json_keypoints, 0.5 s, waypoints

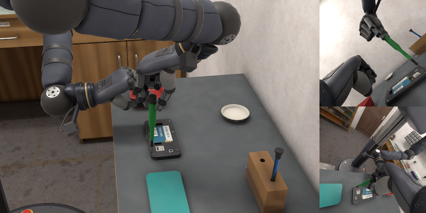R 447 -162 1025, -6 7 -100, -95 31 8, 1, tips 19 37 124, 18 62 125, 7 45 63, -10 43 56, -22 42 51. L 435 -49 961, 83 26 -49, -51 2 -86, 0, tips 21 -44 81, 17 -48 124, 6 -44 74, -10 -40 66, -23 -38 60. Base. Camera 509 -868 1489, -6 83 -56, 100 7 -1
{"right": {"points": [454.2, -170.5, 1144.3, 457.2, -165.0, 1024.0, 437.4, -158.6, 1025.6], "thumb": [18.6, 37.3, 124.1], "index": [18.1, 61.7, 125.1], "middle": [6.7, 44.7, 63.1], "ring": [-9.8, 43.0, 56.1], "little": [-21.8, 41.5, 50.9]}, "left": {"points": [334.9, -79.5, 1019.7, 429.7, -48.5, 952.1, 439.9, -48.9, 969.3], "thumb": [21.1, -44.0, 80.6], "index": [17.2, -47.9, 124.4], "middle": [6.1, -43.7, 74.1], "ring": [-10.2, -40.4, 66.4], "little": [-22.6, -38.3, 60.1]}, "base": [0.0, 0.0, 0.000]}

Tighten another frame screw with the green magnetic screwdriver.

{"right": {"points": [450.4, -169.8, 1145.2, 456.1, -164.0, 1025.0, 437.0, -157.9, 1026.1], "thumb": [19.5, 57.3, 116.1], "index": [19.6, 40.2, 116.3], "middle": [6.7, 44.8, 63.1], "ring": [-10.0, 42.4, 55.7], "little": [-21.2, 40.8, 51.5]}, "left": {"points": [334.9, -79.5, 1019.7, 429.6, -48.5, 952.1, 439.9, -48.9, 969.3], "thumb": [21.1, -43.9, 80.6], "index": [16.8, -47.8, 125.0], "middle": [5.9, -43.9, 74.8], "ring": [-9.9, -40.3, 66.1], "little": [-22.6, -38.4, 60.0]}, "base": [0.2, -0.1, 0.000]}
